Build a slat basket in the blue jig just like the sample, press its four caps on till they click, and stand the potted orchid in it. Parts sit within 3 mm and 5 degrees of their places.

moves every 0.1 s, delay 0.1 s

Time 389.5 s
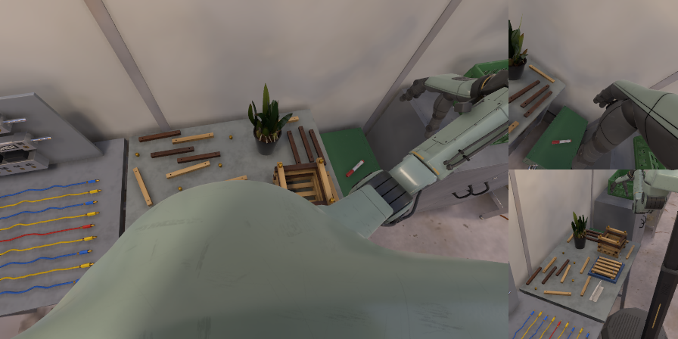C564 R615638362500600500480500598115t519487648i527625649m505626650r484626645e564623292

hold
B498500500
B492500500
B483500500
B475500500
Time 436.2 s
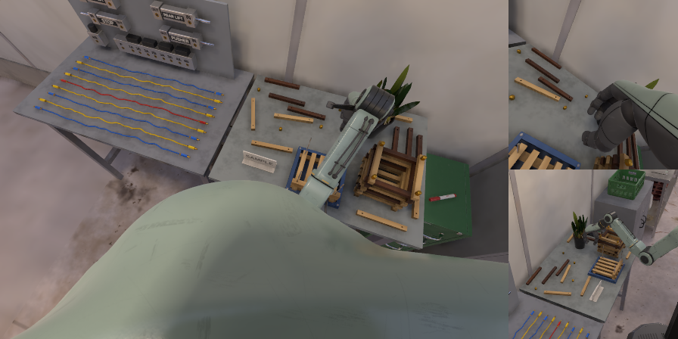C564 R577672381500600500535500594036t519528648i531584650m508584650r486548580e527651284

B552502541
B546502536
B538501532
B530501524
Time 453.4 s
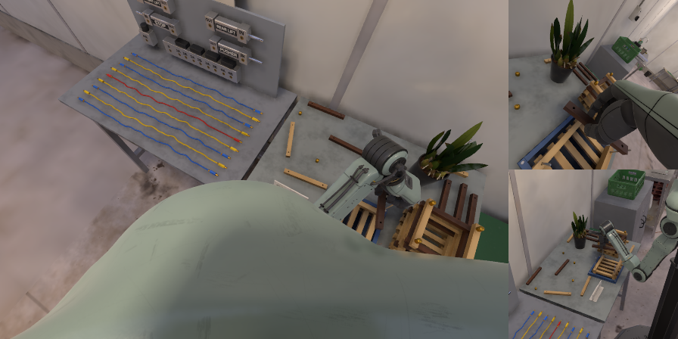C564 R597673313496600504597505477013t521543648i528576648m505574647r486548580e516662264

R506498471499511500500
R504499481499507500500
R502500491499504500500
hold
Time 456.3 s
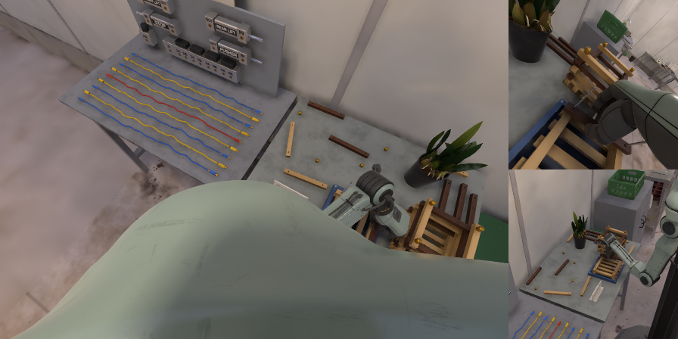C564 R602701298497600502590503456012t521543648i528576648m505574647r486548580e508664256

hold
hold
Rt500508498i500496499m500497499
Rt500501500i500500501m500499500
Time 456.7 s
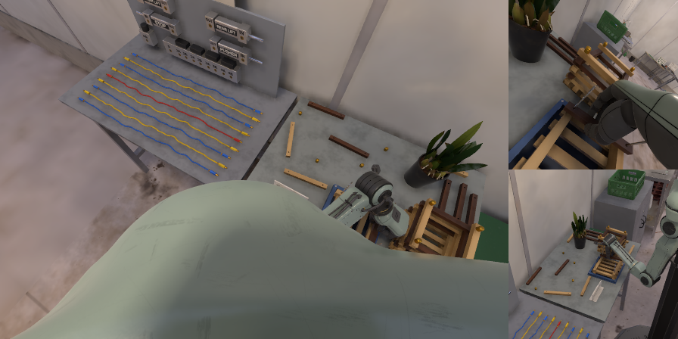C564 R602702298498600502590503456012t521543648i528576648m505574647r486548580e508664255

Rt500499500i500501500m500501500
hold
R500500500t500499500i500501500m500501500
R500497500i500501500m500501500
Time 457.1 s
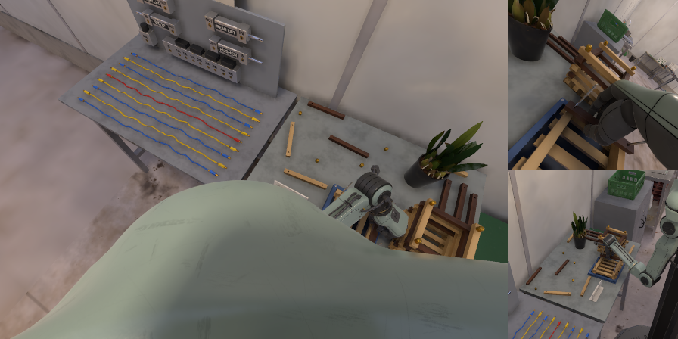C564 R602703298498600502590503456016t521542648i528577648m505576647r486548580e507664255

R500484500t500495500i500505500m500505500
R500470500t499489500i501508500m501509501
R500458500t499489500i501508501m502509502
R500450501i502505501m503505502
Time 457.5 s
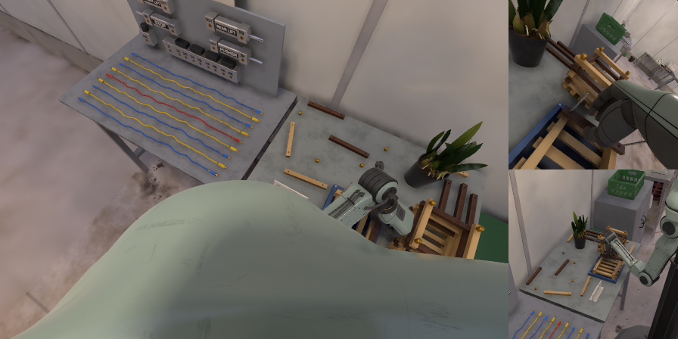C564 R602696298498600502590503456025t521537648i529582649m505581647r486548580e509664256

R500446505500497500500i501501501m502501502
R500451513500494501500t500498500i501499500m501499501
R499469529499487501500i500498500m500498500
R498488544499479500500i500497500m500498500
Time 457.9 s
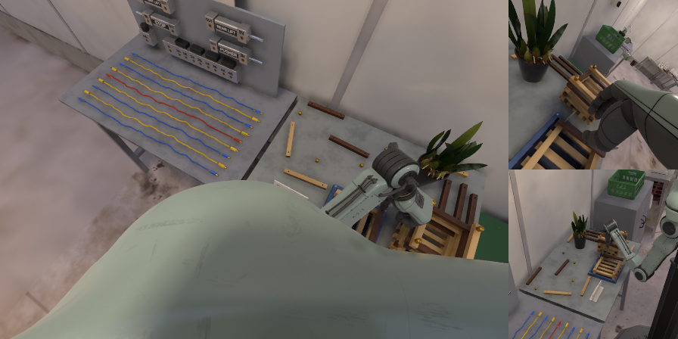C564 R602674300498600503592503460037t520530648i530586650m508585650r486548580e516662262

R497505550500476500500
R497516550501476499500
R497521550501476499500
R497522549501476499500
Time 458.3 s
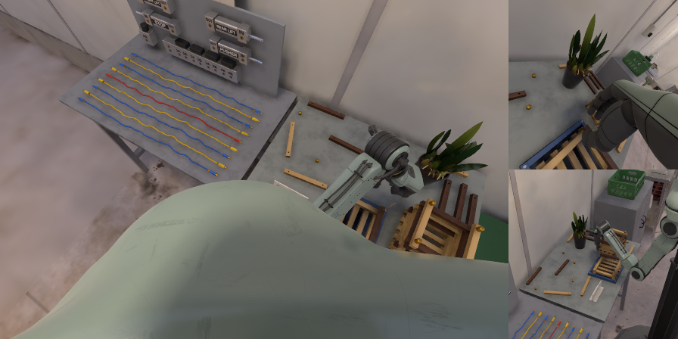C564 R600676323498600500600502497035t520529648i530583650m508583650r486548580e518660267

R497522550501476499500
R497522550501476500500
R498522550502476500500
R497522550502476499500
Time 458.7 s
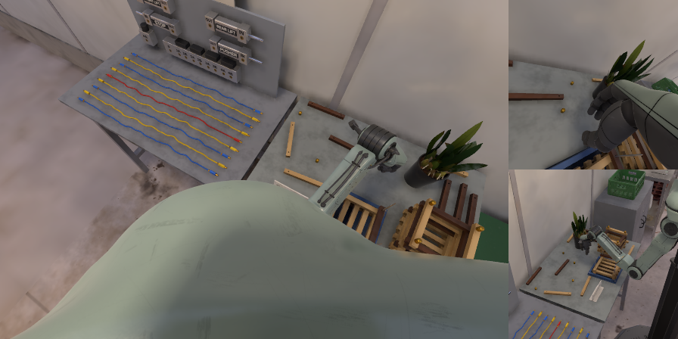C564 R599684342498600499596502529035t520529648i530583650m508583650r486548580e519659272

R497522550502476499500
R497522550502476499500
R497522550502476499500
R498521549502477499500
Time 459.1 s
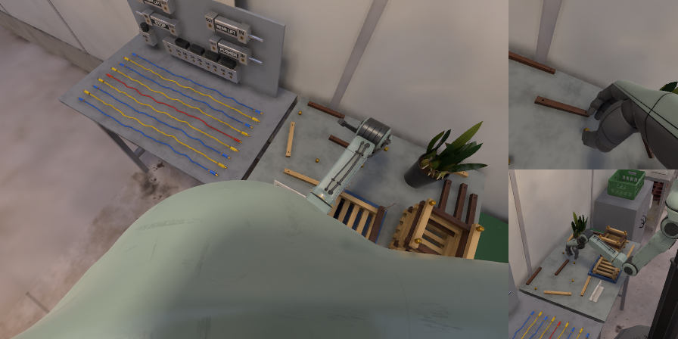C564 R597695367499600499576502565035t520529648i530583650m508583650r486548580e523656279

R498520544502479499500
R498518536502482499500
R498517522502489500500
R499515508
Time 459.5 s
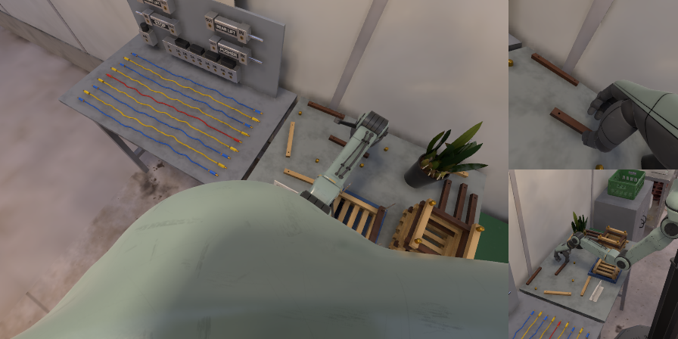C564 R596703385500600499554501584035t520529648i530583650m508583650r486548580e530649289

R500509501501499500500
hold
R500500500
hold
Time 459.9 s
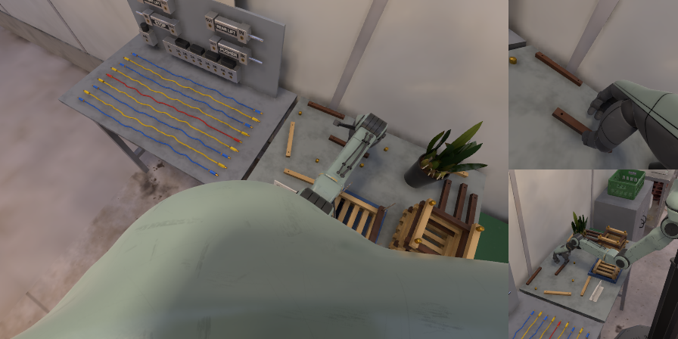C564 R596706386500600500552500585035t520529648i530583650m508583650r486548580e531648291

hold
hold
R499510500500501499500
R499521500
R499524500500501500500
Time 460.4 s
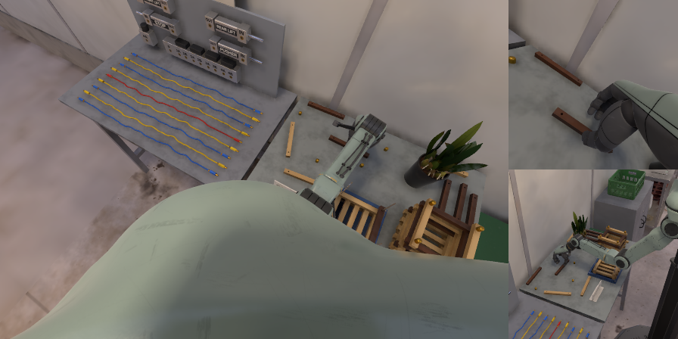C564 R596708386500600500553500585035t520529648i530583650m508583650r486548580e531648291

R500519500
R500511500
hold
hold
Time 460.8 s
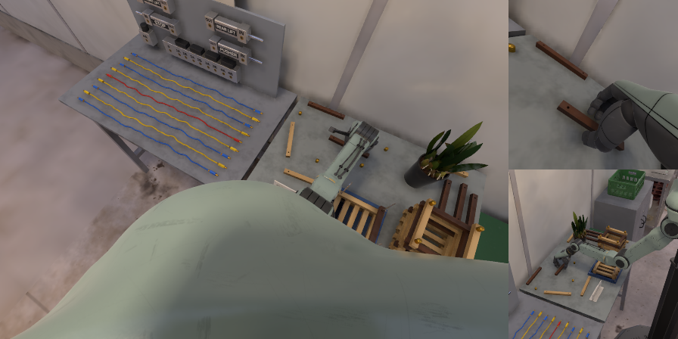C564 R596717386500600500553500585035t520529648i530583650m508583650r486548580e531647291

hold
Rt501507501i497496501m498496501
Rt500510500i498492498m498492497
Rt501513498i499492498m498492497
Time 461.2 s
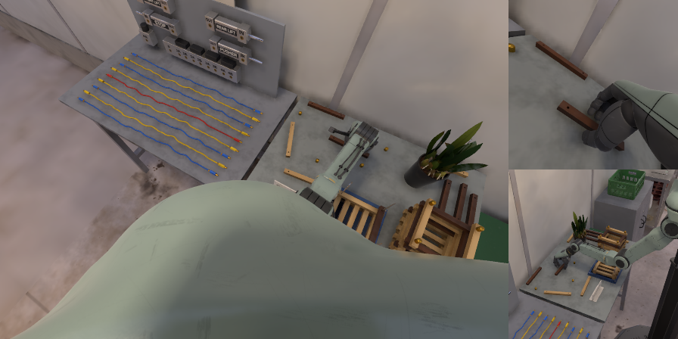C564 R596716386500600500553500585031t520531649i529582650m507582650r486548580e531647291

Rt502516497i500492498m499492497
Rt502515497i500492498m500492497
Rt502513497i499492497m500492496
Rt501516495
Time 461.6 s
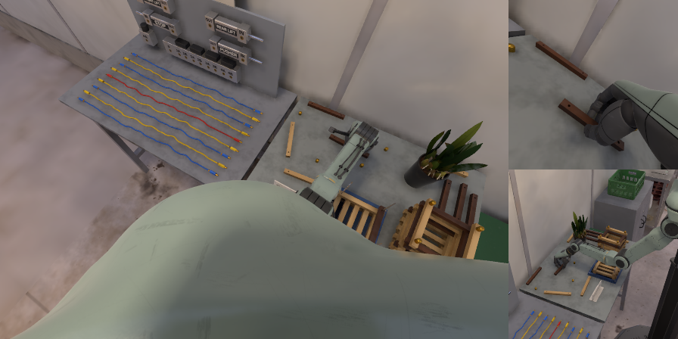C564 R596716386500600500553500585013t521542648i529575649m505574647r486548580e531647291

Rt500517495m500493497
Ri500493498m500494498
hold
hold
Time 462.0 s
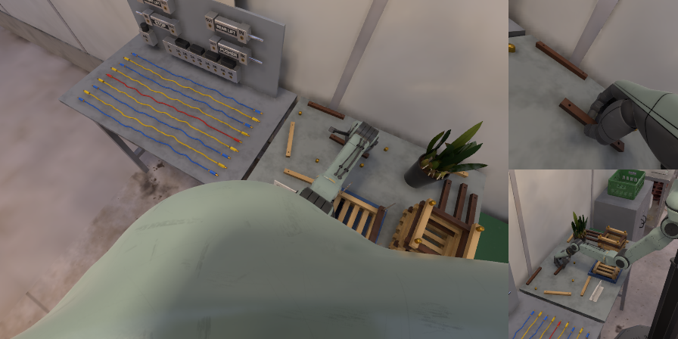C564 R596716386500600500553500585013t521543648i528575648m505574647r486548580e531647291

R497486500500498500500
R491472501500495500500
R477471504500486500500
R463476506499477500500
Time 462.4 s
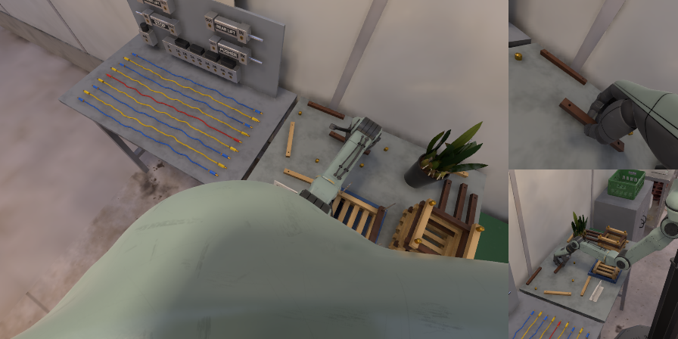C564 R593709386500600500548500588013t521543648i529575648m505574647r486548580e530649290

R457479507499474500500
R456481508499473501500
R456481508499472501500
R457481508499472501500
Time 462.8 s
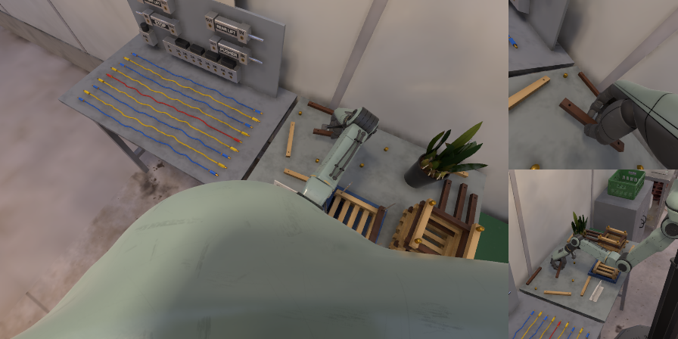C564 R577701389501600499516501599013t521543648i529575648m505574647r486548580e526650289

R456481508499473501500
R456480508499473501500
R455480508498472501500
R455481507498472500500
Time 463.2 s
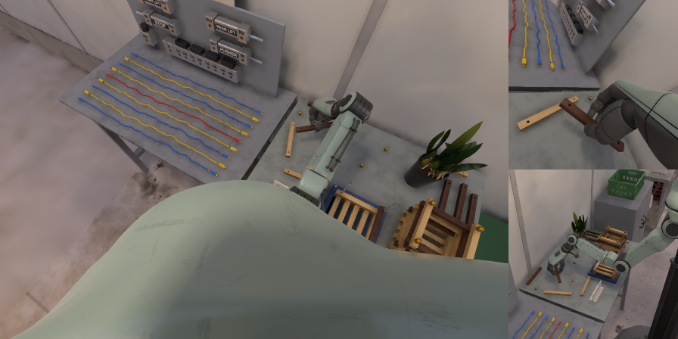C564 R556692392502600498470502595013t521543648i529575648m505574647r486548580e524649292

R456480507499473501500
R456480507499473501500
R456480508499472501500
R455481508498472501500
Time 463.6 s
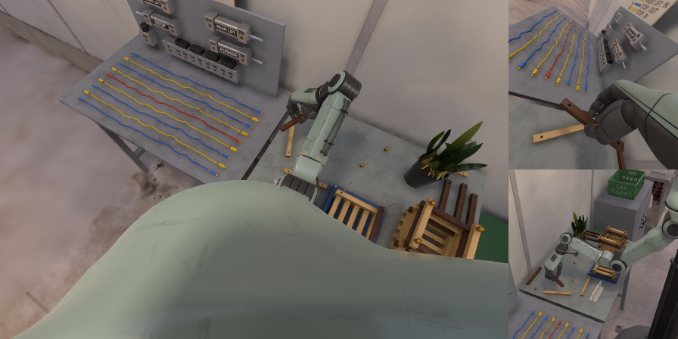C564 R536683395504600498434504575013t521543648i529575648m505574647r486548580e522645300

R455481508498473501500
R455481508499473501500
R456480507499473500500
R457480506499474500500
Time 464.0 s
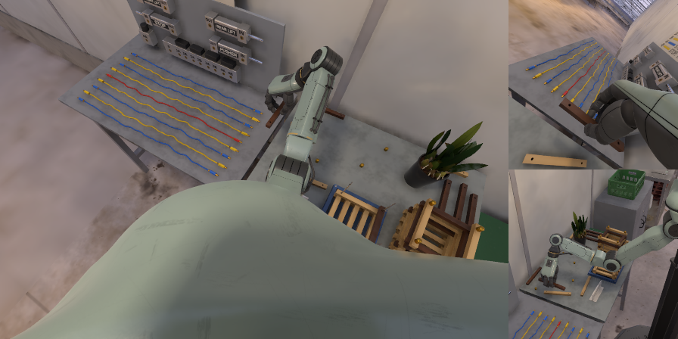C564 R517675398505600498409505542013t521543648i529575648m505574647r486548580e518639310

R463484506499478501500
R473488504499483501500
R486493502499491501500
hold
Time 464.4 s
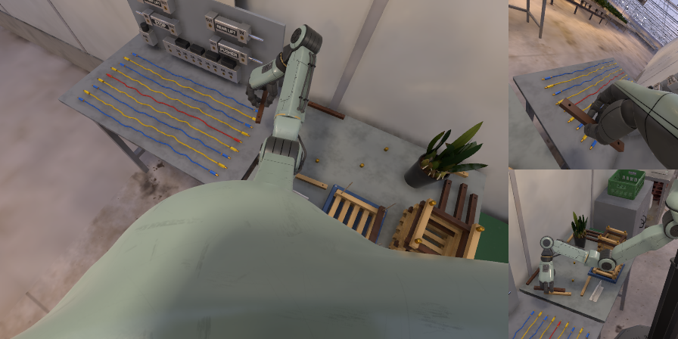C564 R503669400505600498401506513013t521543648i529575648m505574647r486548580e513631320

R500500500
hold
hold
B495500496
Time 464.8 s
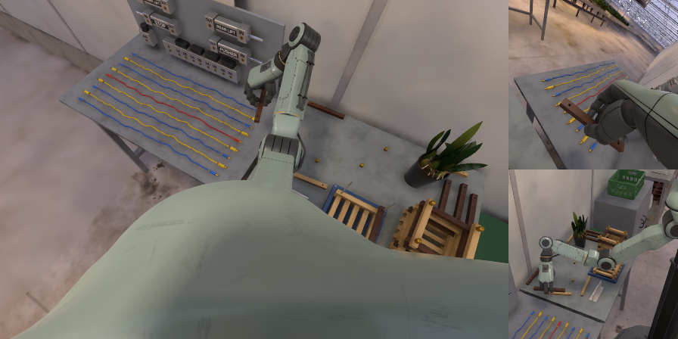C564 R502669400505600498401505512013t521543648i529575648m505574647r486548580e512630321

B486500490
B476500482
B467501474
R502497496 B459501467
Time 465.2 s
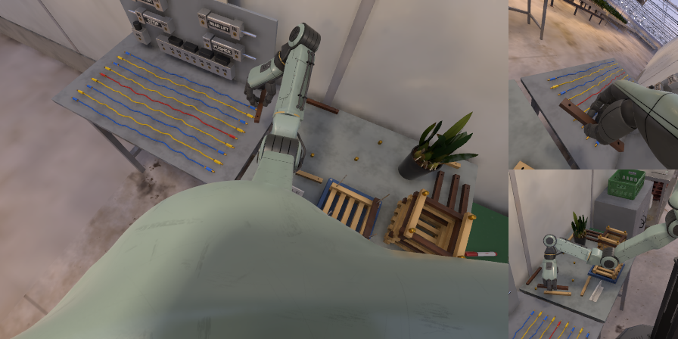C564 R503669399505600498401505512013t521543648i529575648m505574647r486548580e511630322

B452502464
R500499499 B446502461
B443502459
R500499498 B441502458
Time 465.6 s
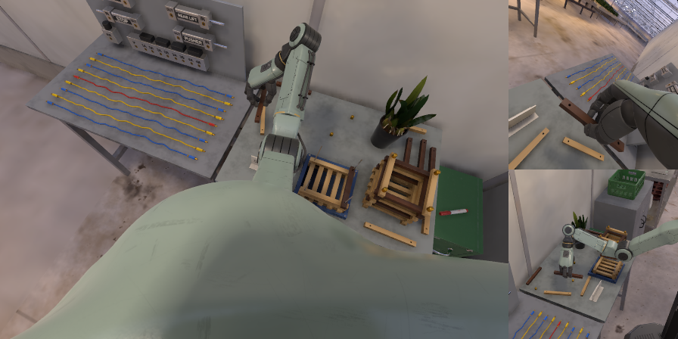C564 R503669399505600498401505513013t521543648i529575648m505574647r486548580e510630324

B441503457
B443502458
B446502462
B451502465
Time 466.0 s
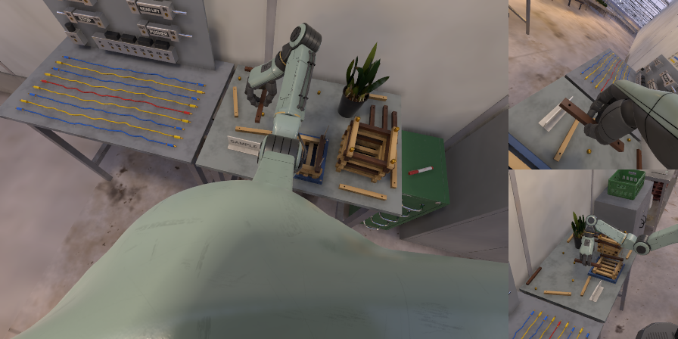C564 R503669400504600498401505513013t521543648i529575648m505574647r486548580e510630324

B457502469
B465501476
B474501483
R497501503 B484501488
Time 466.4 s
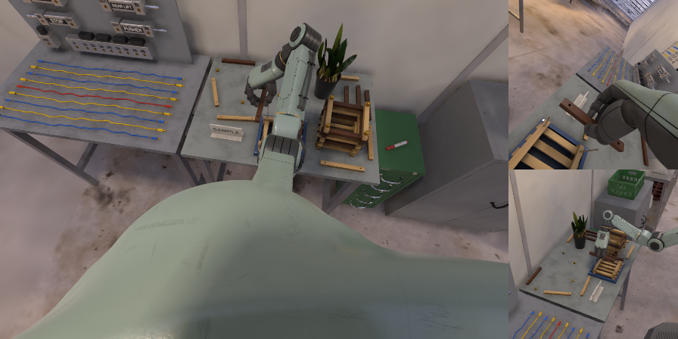C564 R503668400504600498401505513013t521543648i529575648m505574647r486548580e511630323

B493500495
hold
hold
hold
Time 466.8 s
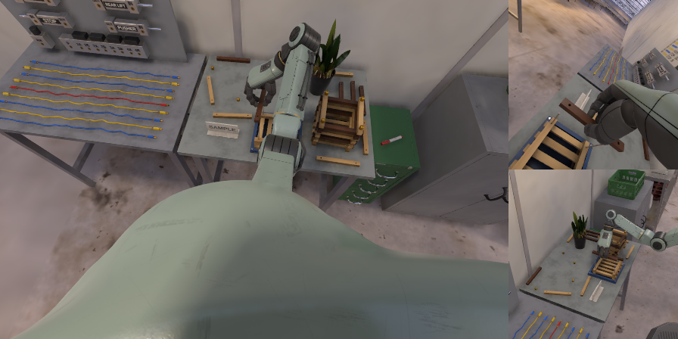C564 R502669400505600498401505513013t521543648i529575648m505574647r486548580e512630321

R501499498
hold
hold
hold
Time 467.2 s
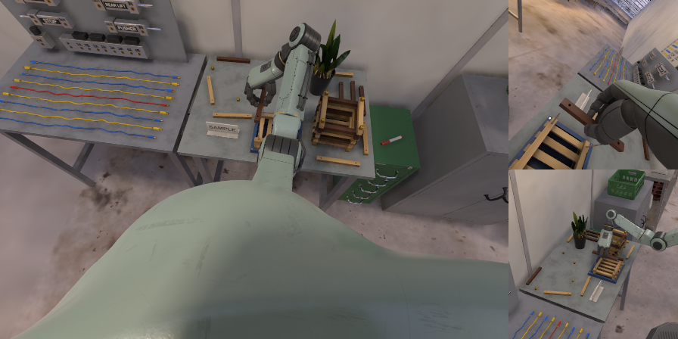C564 R502669400505600498401505513013t521543648i529575648m505574647r486548580e512630321

R501505500
R503508498
R503508498
R502506499500501500500
